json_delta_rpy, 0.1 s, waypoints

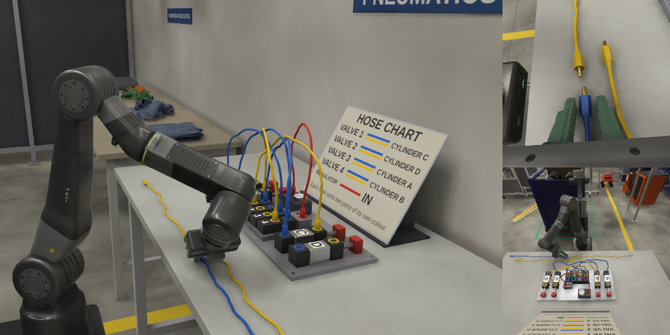R 390 -124 16, 2 70 -71, 100 -3 0, 23. Base. Camera 69 -1106 551, 39 87 -30, 92 -40 2

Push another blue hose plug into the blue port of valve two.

{"arm": {"position": {"x": -0.2, "y": -0.4, "z": -0.9}, "rotation": {"roll": 0.0, "pitch": -0.2, "yaw": -0.6}, "grip": 0.00}, "base": {"forward": 0.4, "left": -0.2, "turn_left": 0.0}}
